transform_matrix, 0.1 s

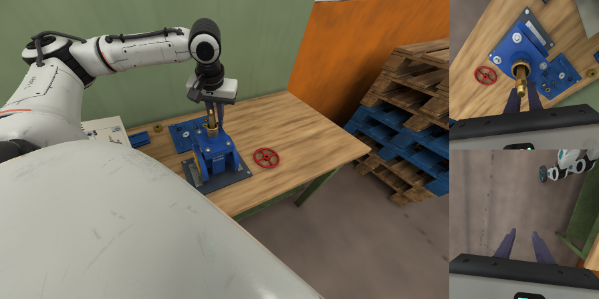R 382 -588 1128, 0 0 -100, 40 92 0, 45. L 435 342 996, 21 11 -97, -47 89 0, 16. Base. Head 40 49. Camera 130 50 1330, 50 43 -75, 64 -76 0
right matrix: -0.916 0.401 0.005 0.382 0.401 0.916 0.000 -0.588 -0.004 0.001 -1.000 1.128; gripper: 0.045
left matrix: -0.860 -0.465 0.209 0.435 -0.451 0.885 0.114 0.342 -0.238 0.004 -0.971 0.996; gripper: 0.016
base: 0.000 0.000 0.000
head: 0.700 0.850

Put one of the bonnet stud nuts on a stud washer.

right matrix: -0.916 0.401 0.005 0.382 0.401 0.916 -0.001 -0.588 -0.005 0.001 -1.000 1.128
left matrix: -0.909 -0.353 0.221 0.435 -0.342 0.935 0.088 0.342 -0.238 0.004 -0.971 0.996; gripper: 0.031
